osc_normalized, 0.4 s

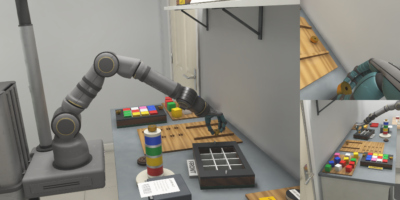R 637 -2 1008, 18 4 -98, 96 23 18, 21, tips 13 20 104, 18 54 105, 3 52 105. Base. Camera 222 -1111 1493, 13 95 -28, 99 -16 -7

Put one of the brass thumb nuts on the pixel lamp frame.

[-0.055, -0.056, -0.035, -0.002, 0.001, -0.007, 0.85, 0.000, 0.000, 0.000, 0.000, 0.000, 0.000, 0.000, 0.000, 0.000, 0.000, 0.000, 0.000]
